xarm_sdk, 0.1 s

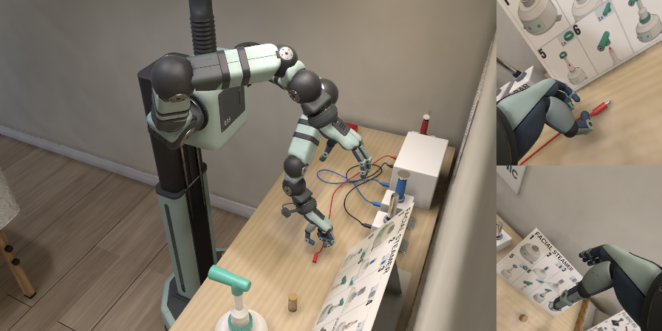R 530 -190 451, 0 0 -100, 100 0 0, 81, tips 13 -10 103, 18 89 104, 3 90 105, -11 90 102. L 453 -86 37, 5 -32 -95, -99 -15 -1, 13, tips 14 -22 90, 14 -58 91, 5 -36 62, -9 -34 55. Base. Camera 743 -985 1073, -40 68 -61, 88 47 -4
right.set_servo_cartesian([530.0, -189.8, 450.7, -179.9, -0.1, 90.0])
right.set_gripper_position(850)
right.move_thumb(12.5, -10.3, 103.3)
right.move_index(17.7, 89.0, 104.3)
right.move_middle(3.3, 89.6, 105.3)
right.move_ring(-10.5, 89.9, 102.2)
left.set_servo_cartesian([452.8, -86.5, 36.8, -179.6, -18.8, -81.8])
left.set_gripper_position(135)
left.move_thumb(14.3, -21.5, 90.3)
left.move_index(14.2, -57.7, 91.2)
left.move_middle(5.3, -36.1, 62.1)
left.move_ring(-8.6, -34.2, 55.3)
base.move(0.0, 0.0, 0.0)

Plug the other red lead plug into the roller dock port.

right.set_servo_cartesian([530.1, -189.8, 450.7, -179.9, 0.0, 90.0])
left.set_servo_cartesian([452.4, -101.9, 14.2, -180.1, -19.0, -80.2])
left.set_gripper_position(139)
left.move_thumb(14.4, -21.3, 90.3)
left.move_index(14.4, -57.9, 91.4)
left.move_middle(5.3, -36.7, 61.6)
left.move_ring(-8.7, -34.1, 54.8)
